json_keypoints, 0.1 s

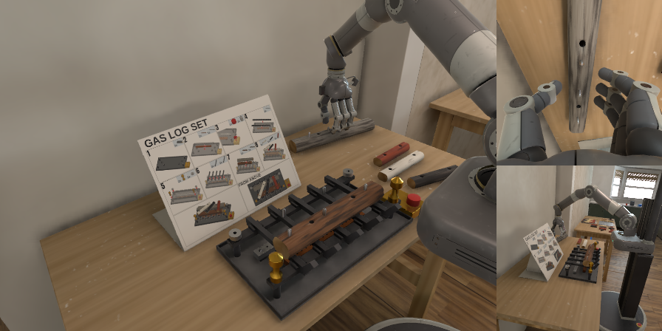R 668 -298 74, -3 2 -100, -96 29 3, 63, tips 0 -44 176, 30 42 178, 0 42 178, -30 42 178. Base. Camera -3 698 644, 64 -54 -54, -67 -74 -6
{"arm": {"points": [671.9, -299.6, 193.5, 707.8, -309.9, 72.2, 628.9, -285.7, 74.9], "thumb": [0.0, -44.0, 176.1], "index": [30.3, 41.9, 177.9], "middle": [0.0, 41.8, 178.3], "ring": [-30.3, 42.1, 178.3]}, "base": [0.0, 0.0, 0.000]}

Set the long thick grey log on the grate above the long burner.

{"arm": {"points": [671.1, -301.2, 189.3, 706.8, -311.8, 67.9, 627.4, -287.5, 70.9], "thumb": [0.0, -43.4, 176.3], "index": [30.3, 42.2, 177.9], "middle": [0.0, 42.6, 178.3], "ring": [-30.3, 42.5, 178.3]}, "base": [0.2, 0.0, 0.000]}
